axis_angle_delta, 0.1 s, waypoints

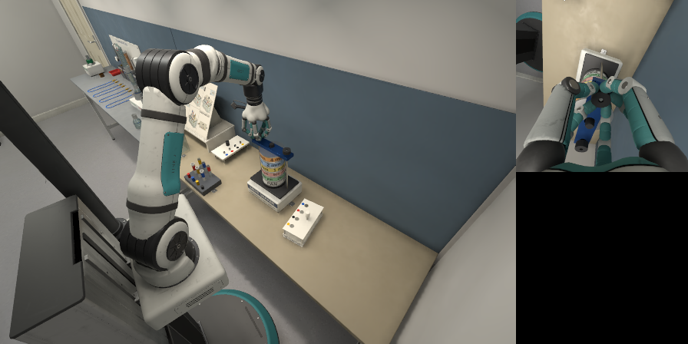R 538 341 1103, 0 0 -100, 92 -40 0, 25, tips 0 -22 147, 15 -13 145, 17 10 145, -5 19 145, -21 2 145. Base. Camera 139 -398 1696, 33 64 -69, 85 -53 -9

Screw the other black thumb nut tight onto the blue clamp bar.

position: 0.0 -0.1 0.8; rotation: -0.01 -0.07 -1.00 1.0; gripper: 2.6; thumb: 0.0 -0.1 0.0; index: 0.0 -0.1 0.0; middle: 0.1 0.0 0.0; ring: 0.0 0.1 0.0; little: 0.0 -0.1 0.0
base: 0.0 0.0 0.0
